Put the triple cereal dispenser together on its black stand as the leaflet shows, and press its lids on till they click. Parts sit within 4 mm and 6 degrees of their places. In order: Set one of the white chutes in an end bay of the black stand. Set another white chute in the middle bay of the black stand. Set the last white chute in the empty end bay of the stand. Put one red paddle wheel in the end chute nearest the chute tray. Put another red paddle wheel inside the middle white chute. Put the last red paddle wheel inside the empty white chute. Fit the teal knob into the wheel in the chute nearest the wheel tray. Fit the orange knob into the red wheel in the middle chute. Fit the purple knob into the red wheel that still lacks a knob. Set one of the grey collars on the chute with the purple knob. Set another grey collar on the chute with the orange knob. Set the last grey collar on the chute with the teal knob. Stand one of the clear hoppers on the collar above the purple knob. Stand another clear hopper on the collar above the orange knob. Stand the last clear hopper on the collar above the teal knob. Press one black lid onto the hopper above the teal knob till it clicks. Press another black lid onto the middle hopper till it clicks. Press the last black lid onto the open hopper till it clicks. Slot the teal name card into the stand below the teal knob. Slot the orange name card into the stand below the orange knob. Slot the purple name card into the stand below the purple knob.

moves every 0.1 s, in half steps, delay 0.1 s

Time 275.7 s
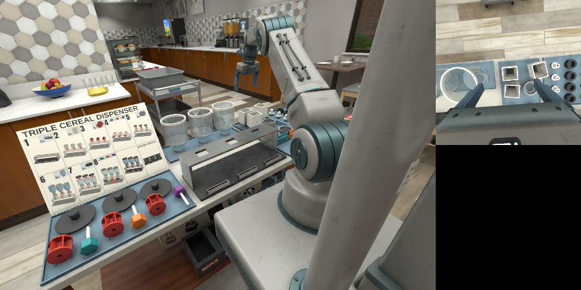C530 R534567514490598517585499553110e543506417

hold
hold
hold
hold
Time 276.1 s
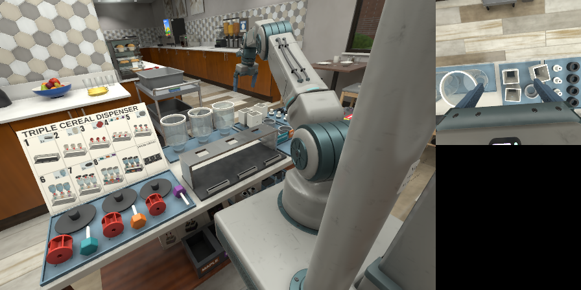C530 R533568516489598517585500553110e543508418

R500520500500500500470
R499542497
R499568497
R498578499
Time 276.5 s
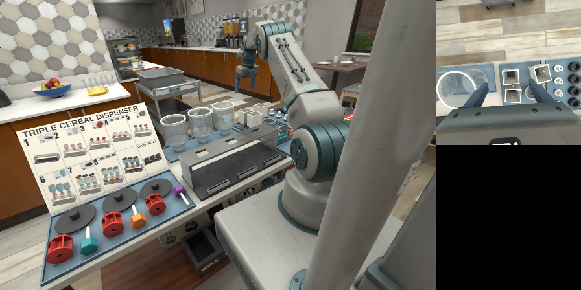C530 R533570516489598517585500553089e543508418

R500582500
R500578500
R500560500
R500540500
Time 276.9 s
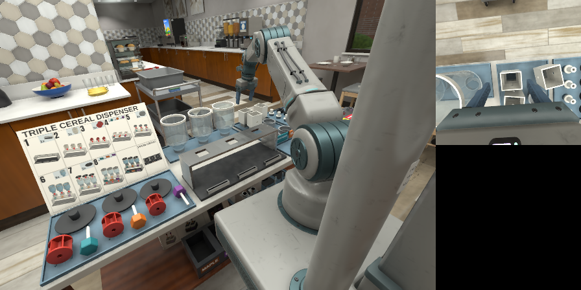C530 R533588516489598517585500553080e543512420

R500518500
R501508498
hold
hold
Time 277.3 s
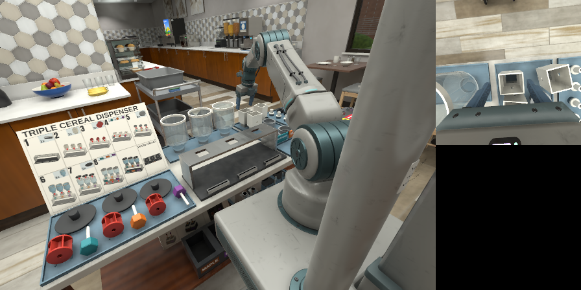C530 R533593516489598517585500553080e543513421

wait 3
R505512502
R512526503502500501500
R512540503
R505544502
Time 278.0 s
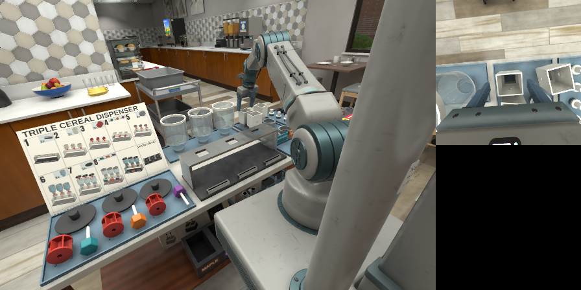C530 R535597516489598518585500553080e544514421

R499542502
R500536500
R500518500
hold
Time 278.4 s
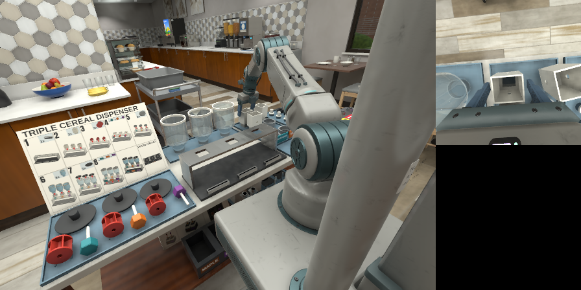C530 R535604516489598518584500554080e544518423

hold
R501500498500500500473
hold
hold
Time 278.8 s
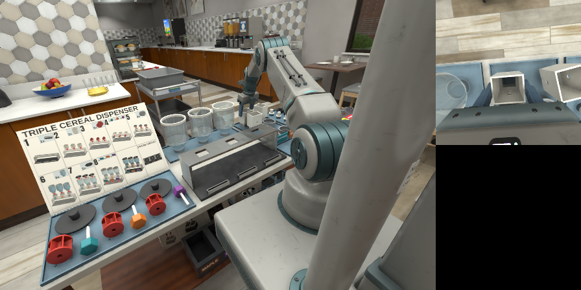C530 R535605516489598518584500554061e544518423

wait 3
R500476500
R500448500
R500420500
R498408499
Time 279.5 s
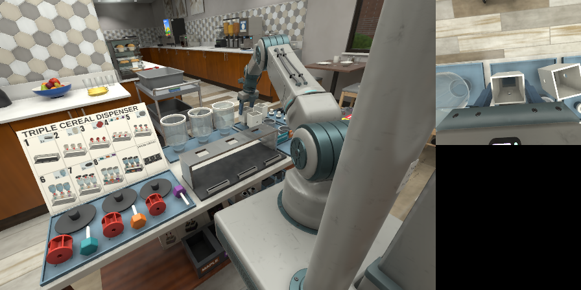C530 R535600516489598518585500553061e544516422

R499402497
R498402495
R498402490
R494408484
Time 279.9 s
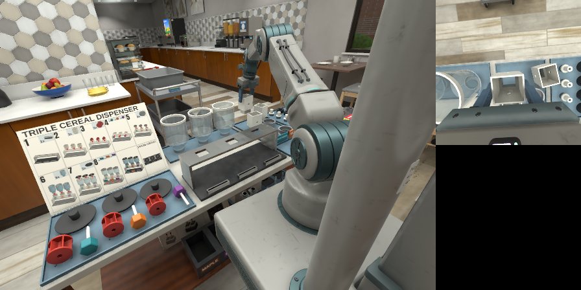C530 R535581515489598518585500553061e544509418

R491432472
R488458458
R484482432
R485492406
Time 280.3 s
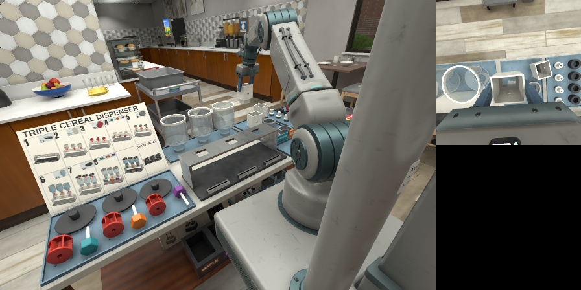C530 R533567510489598518585500553061e544499412

R488496385498500499500
R494498381
R503498381
R507498381
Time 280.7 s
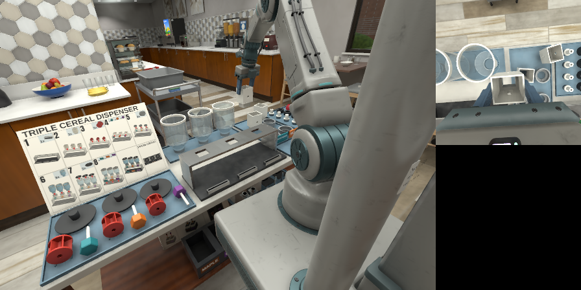C530 R531566489489598518585500553061e543481396

R510498380
R513498381
R517498383
R520500386
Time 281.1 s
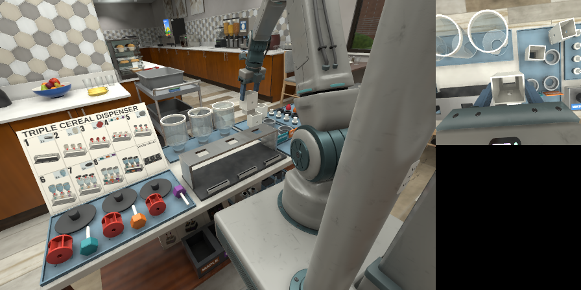C530 R532566465489598518585500553061e545469377

R518508401
R514518423
R508526458
R503530484
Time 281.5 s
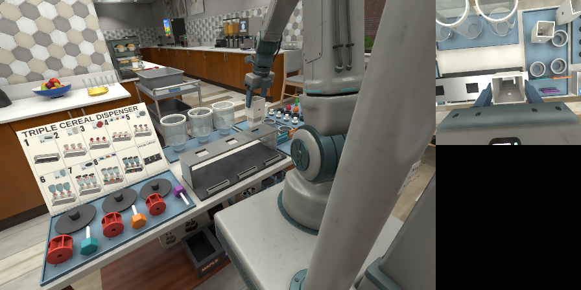C530 R536567447488598518585500553061e548463362

R501522498
hold
hold
hold
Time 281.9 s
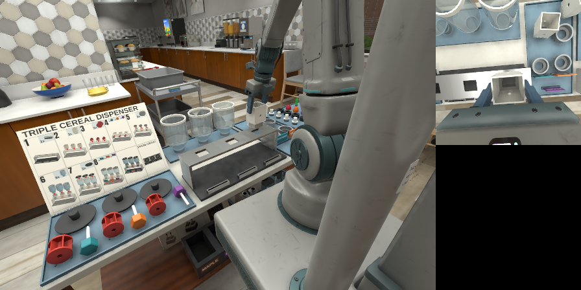C530 R536572443489598518585500553061e548463362

hold
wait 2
R502506495
R506514487
R508518482
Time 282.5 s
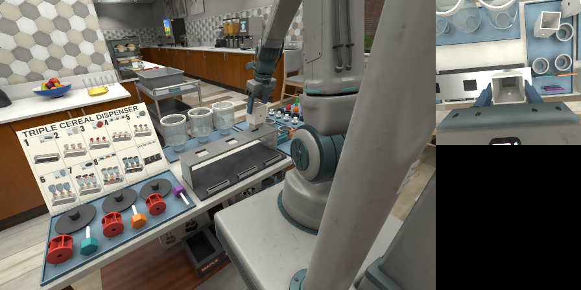C530 R537573442489598517585500553061e548463362

R507520484
R504528491501500498500
R502534496
R500534500
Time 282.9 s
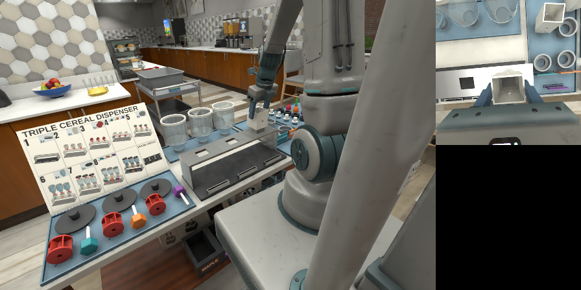C530 R538578440489598518585500553061e548463363

R502528501
R502518501
hold
hold
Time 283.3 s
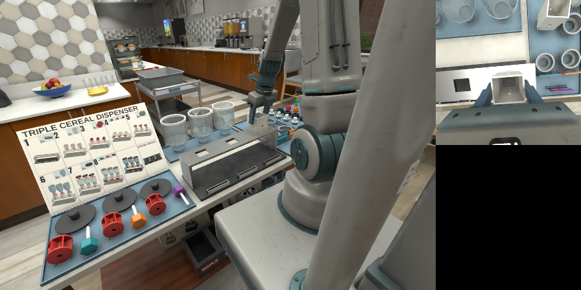C530 R538583440489598518585500553061e548464367

R500502500500500500515
hold
hold
hold
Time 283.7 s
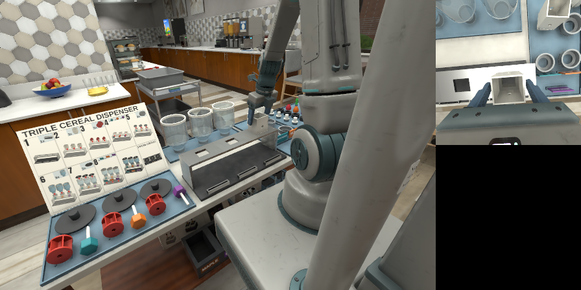C530 R538583440489598518585500553076e548465367

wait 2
R500476500
R500452500
R499442502
R500454509
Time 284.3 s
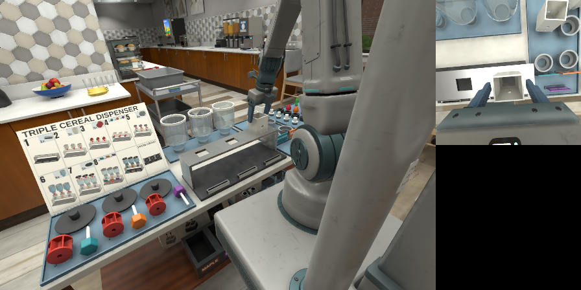C530 R538579440489598518585500553076e548463364

R505476537496504498500
R509494568493506497504
R511510594491506496500
R512520606490506493500
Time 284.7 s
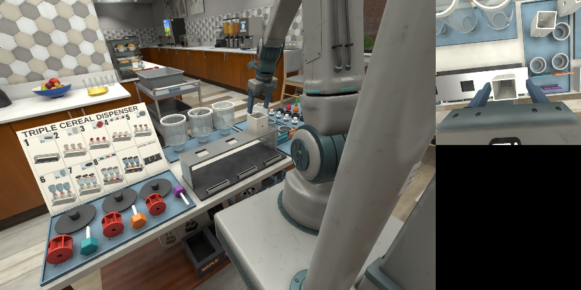C530 R539572446490598516586500551080e548464366

R514524611490508493500
R515526614491508496500
R516528612491508496500
R515532609491508496500
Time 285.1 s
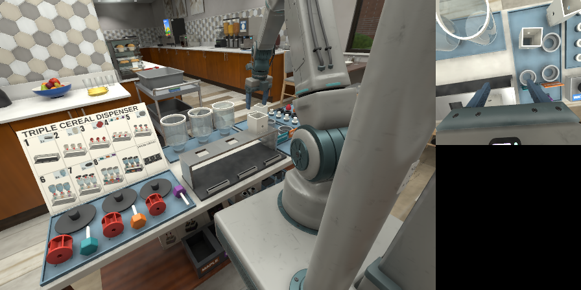C530 R541577468495599509588500547080e545475387

R512538606492506494500
R512544602494506495500
R512552586493506497500
R509560568495506498500
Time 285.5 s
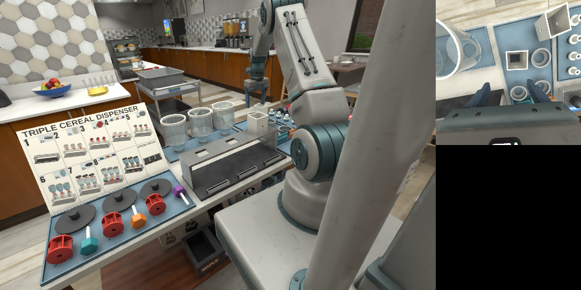C530 R544584490499600502590500543080e544493407

R506556540
R502544516
R501522503
hold
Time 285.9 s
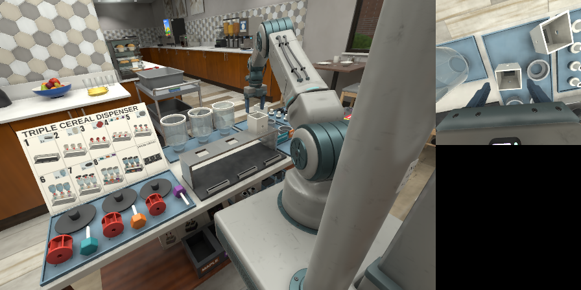C530 R545595500500600499591500541080e544507417

hold
hold
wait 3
R499518502
R500538504
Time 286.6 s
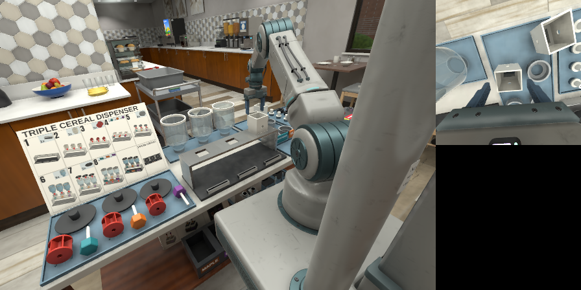C530 R546596499500600500591500541080e544507417

R500548504
R501540503
R500522500
hold
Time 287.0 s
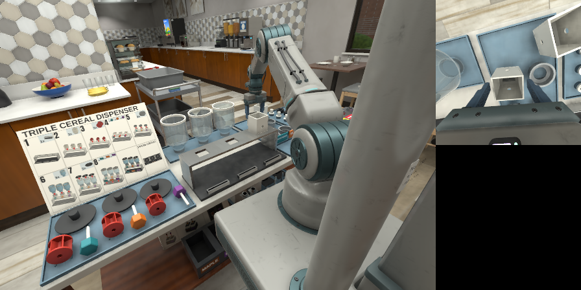C530 R546603500500600500591500541080e544511420

R500500500
R500500500500498500473
hold
R500500500500500500500
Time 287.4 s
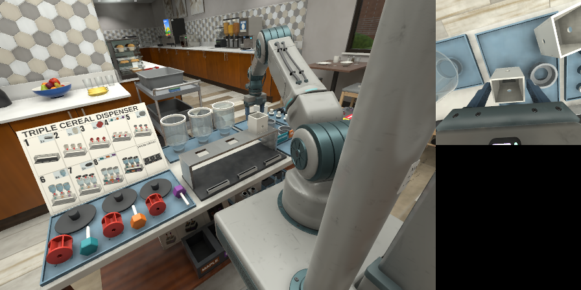C530 R546605500500600500591500541062e544511420

hold
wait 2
R500476500
R500448500
R498420499
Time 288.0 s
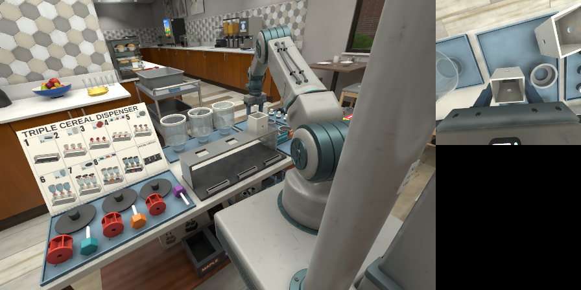C530 R546604500500600500591500541061e544511420

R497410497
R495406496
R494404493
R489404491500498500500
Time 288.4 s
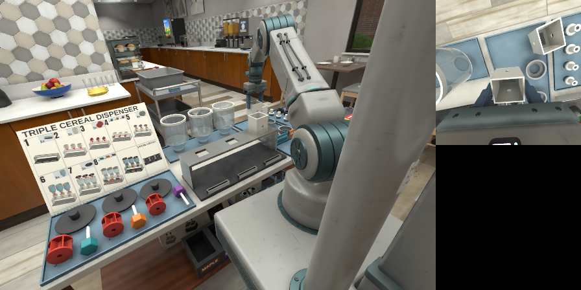C530 R545586500500600500591500541061e544504415

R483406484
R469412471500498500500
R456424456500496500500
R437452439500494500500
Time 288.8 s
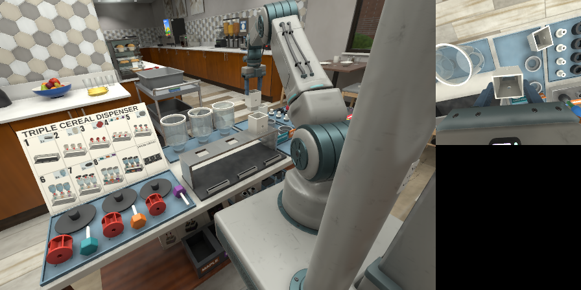C530 R542568496500600500591500542055e543496410

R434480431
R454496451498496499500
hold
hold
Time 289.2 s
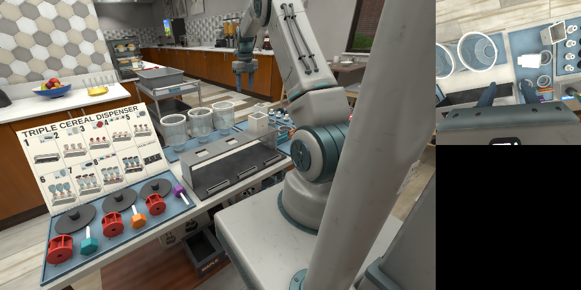C530 R531561485500600501590500544053e538485399

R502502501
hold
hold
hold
